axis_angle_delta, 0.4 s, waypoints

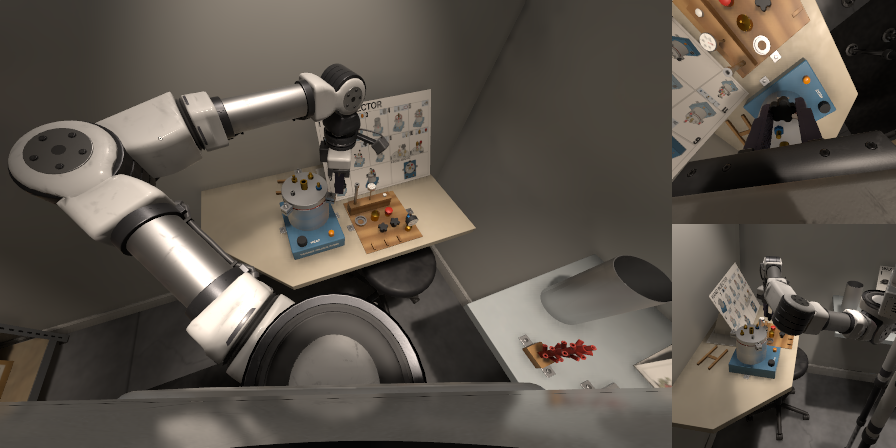R 654 -18 213, 0 0 -100, -99 10 0, 30. Base. Head -1 55. Camera 242 -1 622, 57 -1 -82, -2 -100 0

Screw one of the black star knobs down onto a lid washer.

position: 0.9 2.5 -0.8; rotation: 0.01 0.00 1.00 9.8; gripper: 0.0
base: 0.0 0.0 0.0
head: -0.1 0.0
